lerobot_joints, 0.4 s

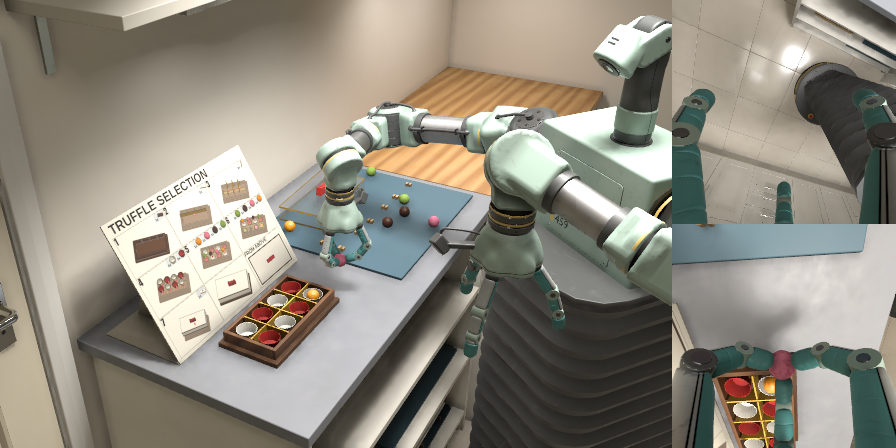R joints 63 66 -62 117 -139 120 93, 411 -352 929, -1 1 -100, -7 100 1, 21, tips 0 -20 132, 16 8 132, -16 9 132. L joints 114 43 -85 113 -111 128 -62, 410 192 1158, 0 0 -100, 0 -100 0, 142, tips 0 82 147, 71 -41 147, -71 -41 147. Torso joints 380. Base. Camera 946 860 1786, -34 -79 -50, -92 40 0
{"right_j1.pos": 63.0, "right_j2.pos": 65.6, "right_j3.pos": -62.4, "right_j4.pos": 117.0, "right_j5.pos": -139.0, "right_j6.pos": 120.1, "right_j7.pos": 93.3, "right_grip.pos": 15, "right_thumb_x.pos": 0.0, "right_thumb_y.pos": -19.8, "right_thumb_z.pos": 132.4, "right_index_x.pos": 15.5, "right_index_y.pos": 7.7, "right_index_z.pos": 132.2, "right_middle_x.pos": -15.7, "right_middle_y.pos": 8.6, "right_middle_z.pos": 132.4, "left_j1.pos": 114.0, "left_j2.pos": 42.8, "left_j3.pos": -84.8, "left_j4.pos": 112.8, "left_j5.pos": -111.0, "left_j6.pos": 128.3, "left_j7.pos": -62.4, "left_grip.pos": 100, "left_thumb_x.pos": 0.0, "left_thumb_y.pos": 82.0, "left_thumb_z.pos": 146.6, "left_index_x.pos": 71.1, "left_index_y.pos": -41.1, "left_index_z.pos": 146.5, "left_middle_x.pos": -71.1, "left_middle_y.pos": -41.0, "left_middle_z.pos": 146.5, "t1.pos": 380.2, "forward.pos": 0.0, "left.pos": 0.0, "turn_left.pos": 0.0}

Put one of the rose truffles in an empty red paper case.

{"right_j1.pos": 69.3, "right_j2.pos": 47.8, "right_j3.pos": -66.1, "right_j4.pos": 96.1, "right_j5.pos": -145.8, "right_j6.pos": 123.1, "right_j7.pos": 97.2, "right_grip.pos": 4, "right_thumb_x.pos": 0.0, "right_thumb_y.pos": -14.8, "right_thumb_z.pos": 129.4, "right_index_x.pos": 9.5, "right_index_y.pos": 4.7, "right_index_z.pos": 128.3, "right_middle_x.pos": -10.7, "right_middle_y.pos": 3.6, "right_middle_z.pos": 128.4, "left_j1.pos": 114.0, "left_j2.pos": 42.9, "left_j3.pos": -84.7, "left_j4.pos": 112.9, "left_j5.pos": -110.9, "left_j6.pos": 128.3, "left_j7.pos": -62.3, "left_grip.pos": 100, "left_thumb_x.pos": 0.0, "left_thumb_y.pos": 82.0, "left_thumb_z.pos": 146.6, "left_index_x.pos": 71.1, "left_index_y.pos": -41.1, "left_index_z.pos": 146.5, "left_middle_x.pos": -71.1, "left_middle_y.pos": -41.0, "left_middle_z.pos": 146.5, "t1.pos": 380.2, "forward.pos": 0.1, "left.pos": 0.1, "turn_left.pos": 0.0}
